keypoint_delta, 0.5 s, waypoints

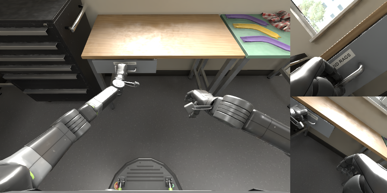R 191 490 264, -11 99 5, 0 -5 100, 63, tips 15 8 124, 21 86 125, 4 86 125, -13 87 122, -28 88 109. L -134 633 620, -1 77 64, 0 64 -77, 0, tips 15 -38 124, 22 -50 125, 4 -50 124, -12 -53 121, -28 -53 110. Base. Head 0 52. Camera 1322, 0 84 55, 100 0 0

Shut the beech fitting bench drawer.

R500500500499499494499499503t500500500i500500500m500500500r500500500l501500500 L501499509501499501501499501t504467484i497516492m500503497r500503498l501504499 B500500500 E499500
